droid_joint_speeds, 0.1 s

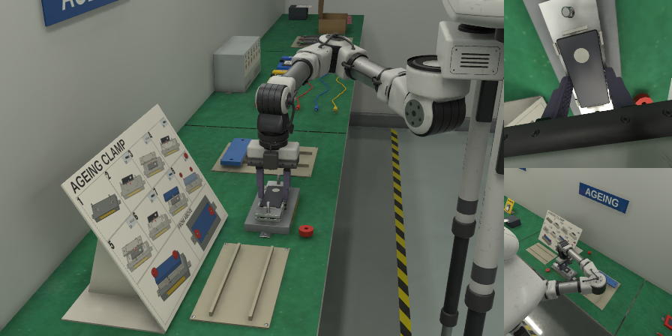R joints 52 99 -88 133 -82 85 -11, 581 89 52, 0 1 -100, -100 -1 0, 46. Torso joints 561. Base. Camera 361 1310 657, 20 -89 -40, -98 -21 -2

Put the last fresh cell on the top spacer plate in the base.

[0.00, 0.00, 0.00, 0.00, 0.00, 0.00, 0.00, 0.47, 0.000, 0.000, 0.000, 0.00]
